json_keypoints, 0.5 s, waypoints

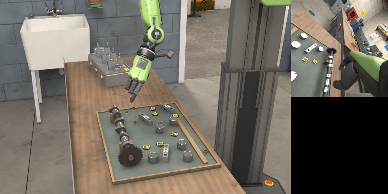R 386 -569 1040, -7 -34 -94, 98 -20 0, 24, tips 15 20 124, 15 74 125, 6 44 74, -10 40 66. Base. Camera 1496 -533 1562, -90 0 -43, 1 100 -1
{"arm": {"points": [394.5, -527.6, 1152.9, 364.4, -564.4, 1040.5, 407.2, -573.1, 1040.4], "thumb": [15.0, 20.1, 124.4], "index": [15.1, 73.7, 125.3], "middle": [6.4, 43.7, 74.1], "ring": [-10.1, 40.0, 65.7]}, "base": [0.0, 0.0, 0.000]}

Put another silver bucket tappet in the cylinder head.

{"arm": {"points": [352.3, -458.9, 1165.7, 337.0, -458.6, 1044.2, 378.0, -485.9, 1049.0], "thumb": [15.0, 16.1, 124.4], "index": [15.1, 77.7, 125.3], "middle": [6.3, 43.6, 73.4], "ring": [-10.1, 40.0, 65.8]}}
